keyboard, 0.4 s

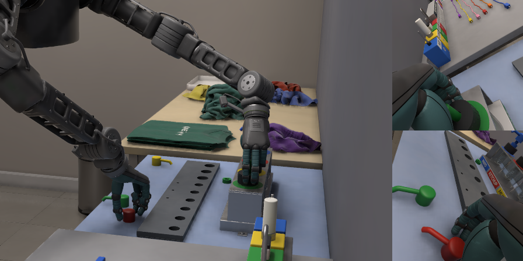R -143 537 1370, 0 100 0, 65 0 76, 43, tips 15 18 124, 24 76 125, 6 76 126, -10 40 66. L 144 432 1373, 0 100 0, 1 0 100, 42, tips 15 -17 124, 23 -75 125, 5 -74 125, -11 -43 56. Base. Camera 559, 1 23 97, 100 -4 0

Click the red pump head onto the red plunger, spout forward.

L> a1 w1 z6 thumb -3 49 17 index 1 -27 7 middle 0 -26 8
